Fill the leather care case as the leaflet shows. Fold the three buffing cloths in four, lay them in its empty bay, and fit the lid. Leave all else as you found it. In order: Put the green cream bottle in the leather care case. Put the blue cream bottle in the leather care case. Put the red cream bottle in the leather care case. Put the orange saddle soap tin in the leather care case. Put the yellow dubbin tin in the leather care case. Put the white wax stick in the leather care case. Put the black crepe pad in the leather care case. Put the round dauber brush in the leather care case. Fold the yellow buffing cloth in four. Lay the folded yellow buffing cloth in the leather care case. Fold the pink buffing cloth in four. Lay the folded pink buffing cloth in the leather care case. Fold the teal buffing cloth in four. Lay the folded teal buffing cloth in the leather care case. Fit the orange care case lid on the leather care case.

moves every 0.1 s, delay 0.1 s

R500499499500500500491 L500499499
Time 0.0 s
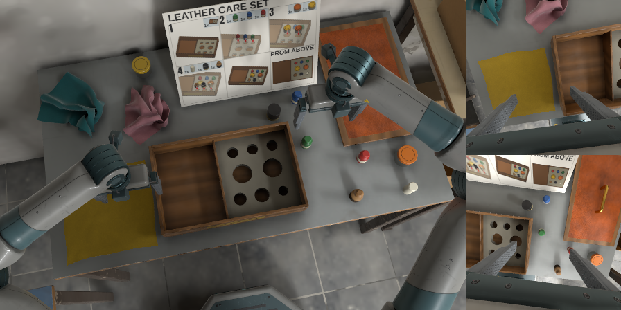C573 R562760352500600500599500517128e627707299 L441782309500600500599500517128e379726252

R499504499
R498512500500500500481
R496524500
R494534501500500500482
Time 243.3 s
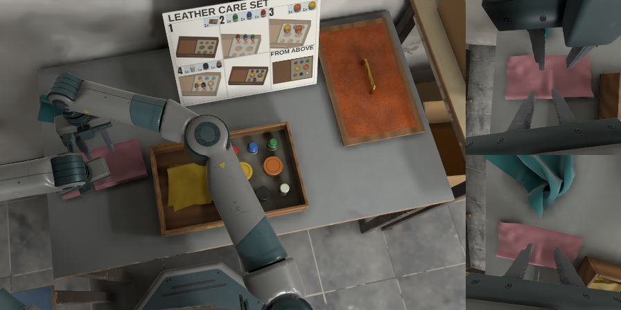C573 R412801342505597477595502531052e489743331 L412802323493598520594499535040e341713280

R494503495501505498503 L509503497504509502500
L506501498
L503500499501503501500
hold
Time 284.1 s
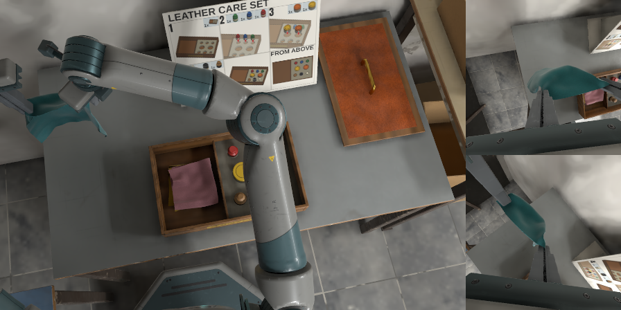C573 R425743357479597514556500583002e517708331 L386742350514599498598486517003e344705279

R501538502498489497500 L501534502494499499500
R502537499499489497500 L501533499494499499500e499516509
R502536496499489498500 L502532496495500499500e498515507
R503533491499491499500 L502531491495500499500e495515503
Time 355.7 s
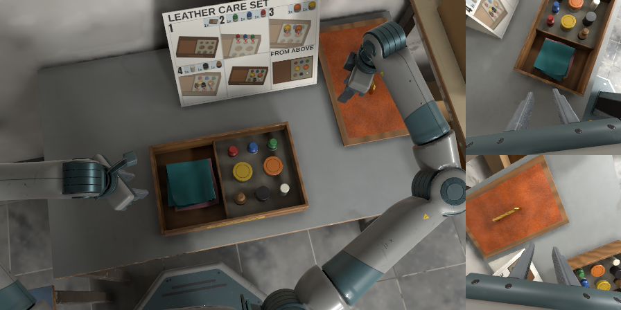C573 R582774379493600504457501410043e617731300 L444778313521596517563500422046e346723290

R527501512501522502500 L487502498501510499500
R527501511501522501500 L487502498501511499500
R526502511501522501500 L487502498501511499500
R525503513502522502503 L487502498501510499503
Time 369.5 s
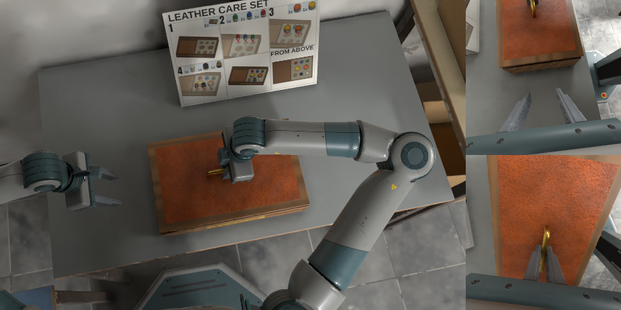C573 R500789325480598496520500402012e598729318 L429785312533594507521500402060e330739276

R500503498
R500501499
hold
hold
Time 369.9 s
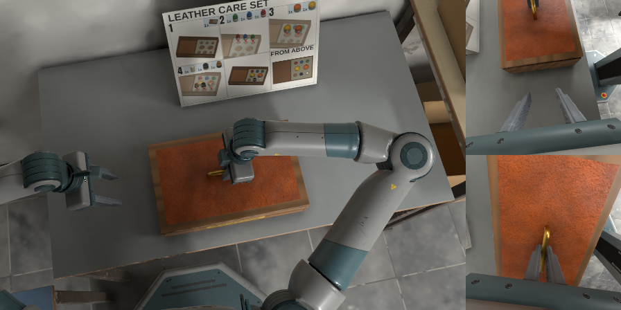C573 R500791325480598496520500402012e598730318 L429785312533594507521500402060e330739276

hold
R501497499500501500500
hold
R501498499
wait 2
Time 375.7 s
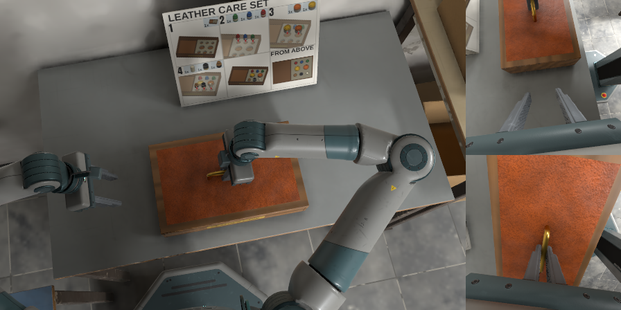C573 R500793325479598497519501402011e598731318 L429785312533594507521500402060e330739276

hold
hold
R500508498
R500504498
R500501498
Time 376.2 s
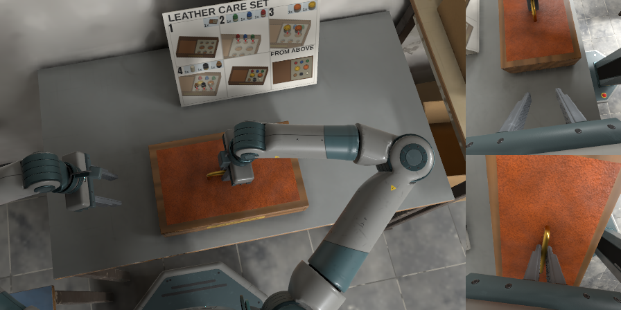C573 R500793325479598496519500402012e598731318 L429785312533594507521500402060e330739276

R500498498
R500496498
R500495499
R500494499
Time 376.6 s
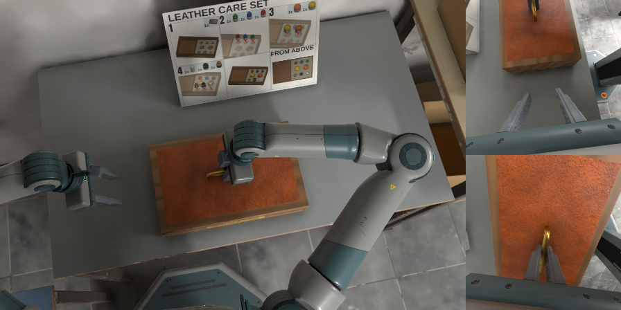C573 R500793325480598496519500402012e598731318 L429785312533594507521500402060e330739276

hold
hold
hold
hold
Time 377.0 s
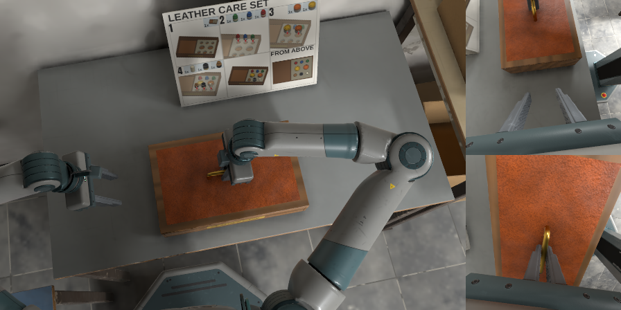C573 R500793325480598496519499402012e598731319 L429785312533594507521500402060e330739276

R501499499
R501501499
R501503498e500501500
R500504499e501500500
hold
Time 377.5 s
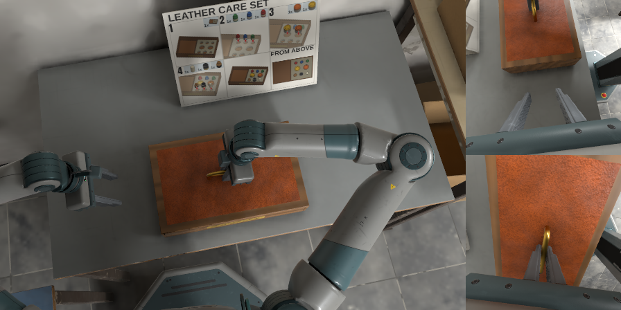C573 R500793325480598496519500402012e598731318 L429785312533594507521500402060e330739276

hold
R500500499
R500498499
R500497499
hold
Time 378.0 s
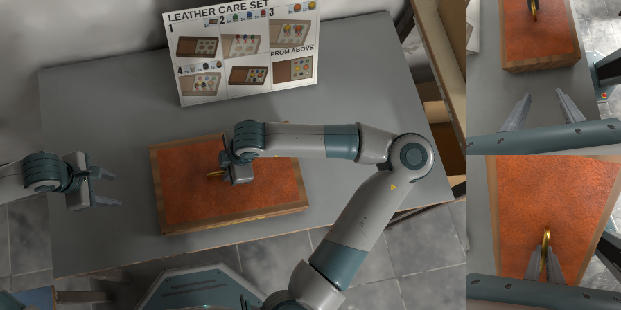C573 R500793325480598496519500402012e598731318 L429785312533594507521500402060e330739276

hold
R500499499500500500528
hold
hold
hold
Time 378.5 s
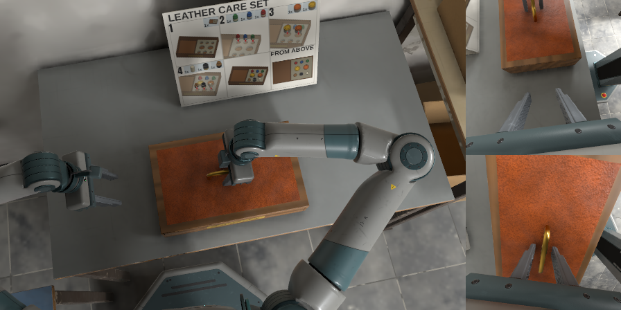C573 R500793325480598496519500402040e598730318 L429785312533594507521500402060e330739276

hold
hold
R501490499500500500503
R502480499500500500507
R503465499
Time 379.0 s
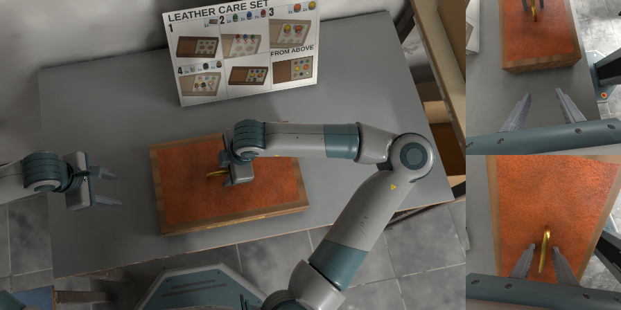C573 R500791325480598495519499402047e598729318 L429785312533594507521500402060e330739276

R505456499500500500504
R510453499
R517456499500499499500e509481487
R528465499500498499500e517489482
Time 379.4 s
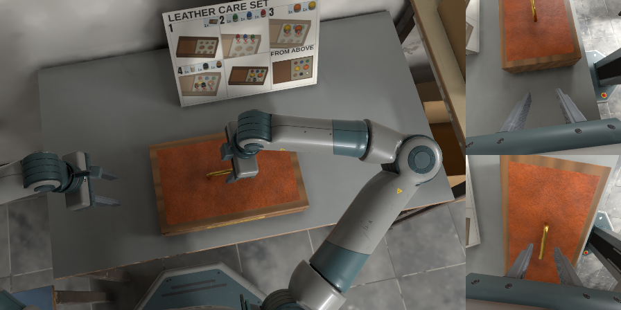C573 R503776325480598496519500402051e600723315 L429785312533594507521500402060e330739276

R539474498501496499500e523497477
R547481497501495498500e530504473
R552485497500494498504e532507470
R554487497500494498500
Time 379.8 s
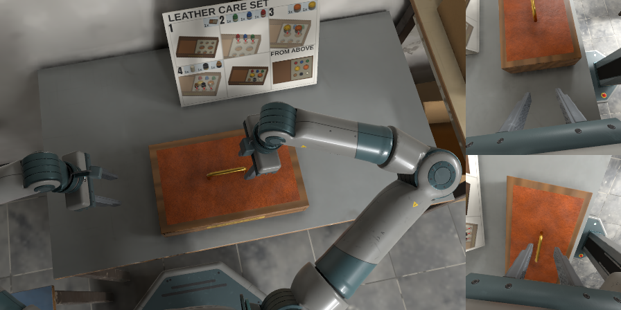C573 R518769325481598496524500403052e610723306 L429785312533594507521500402060e330739276

R554488496500494498503
R554488496500495498500
R555488497500495498500
R555488497501494497500
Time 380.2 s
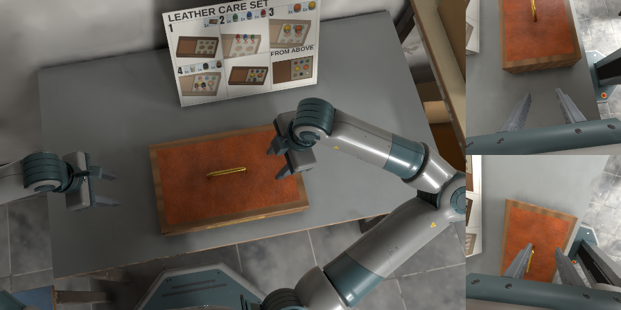C573 R536765325483598494531500405055e620727295 L429785312533594507521500402060e330739276

R555488497501494497503
R554488496501494497500e518508472
R553488497500495498500e517508472
R550489497500495498500
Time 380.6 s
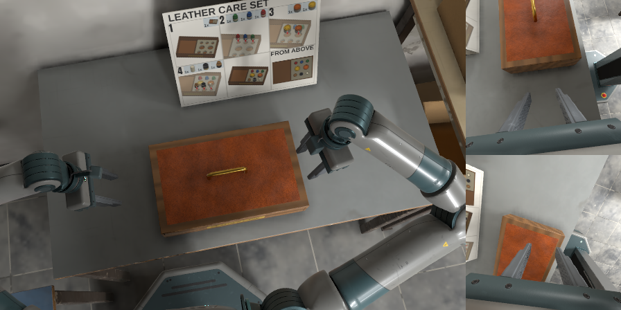C573 R554761324485599494537500407058e627731284 L429785312533594507521500402060e330739276

R545490497500496498500
R536492498500496498500
R527494498500497498500
R516496498
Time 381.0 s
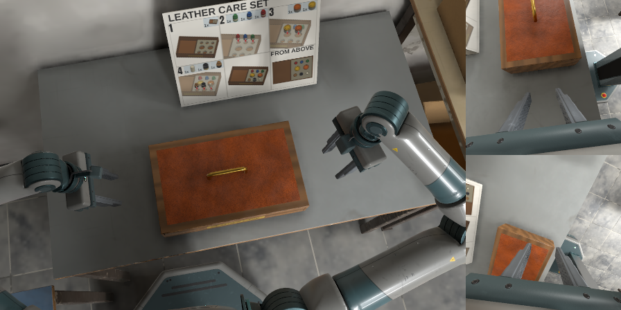C573 R567759324486599494541500409058e631733279 L430785312533594507521500402060e330739276

hold
hold
hold
hold
hold
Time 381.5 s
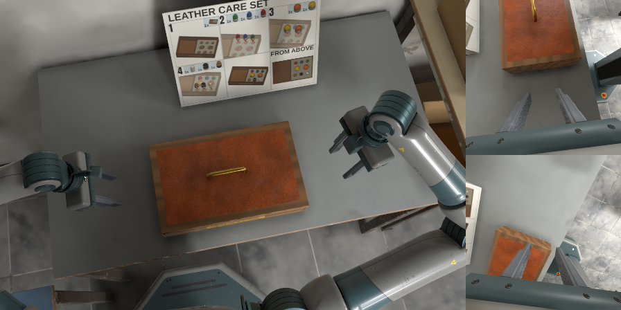C573 R570758324487599493542499409058e631734278 L429785312533594507521500402060e330739276

hold
hold
R498499499
hold
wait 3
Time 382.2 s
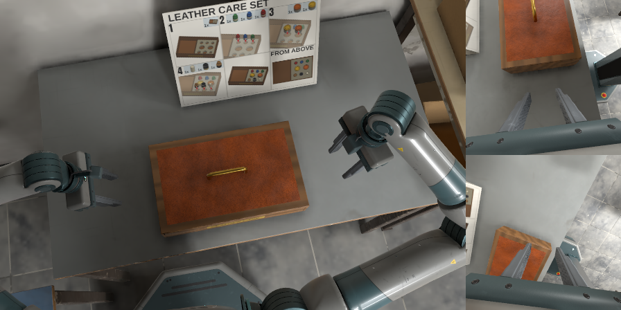C573 R570758324487599493542499409058e631734278 L429785312533594507521500402060e330739276

hold
hold
hold
hold
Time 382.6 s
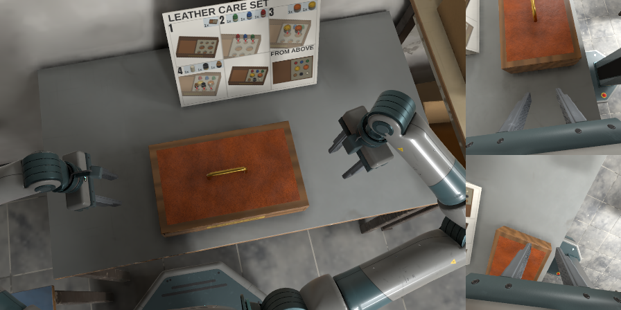C573 R570758324487599493542499409058e631734278 L429785312533594507521500402060e330739276

hold
hold
hold
hold
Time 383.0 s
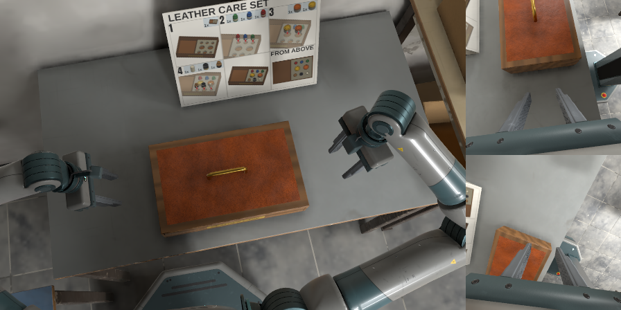C573 R570758324487599493542499409058e631734278 L429785312533594507521500402060e330739276

done
